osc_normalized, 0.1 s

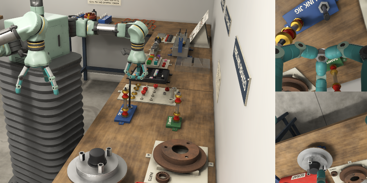R 383 -369 283, 0 0 -100, 54 84 0, 142, tips 0 -82 147, 71 41 147, -71 41 147. L 537 112 190, 0 0 -100, -32 95 0, 14, tips 0 15 132, 12 -7 133, -13 -7 132. Base. Camera 1246 -1190 776, -43 81 -40, 87 49 3

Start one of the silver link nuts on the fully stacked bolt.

[0.000, 0.000, 0.000, 0.000, 0.000, 0.000, -1.00, 0.000, 0.000, 0.000, 0.000, 0.000, 0.000, 0.000, 0.000, 0.000, -0.016, -0.093, -0.004, -0.002, 0.003, 0.174, 1.00, 0.000, 0.000, 0.000, 0.000, 0.000, 0.000, 0.000, 0.000, 0.000, 0.000, 0.000, 0.000]
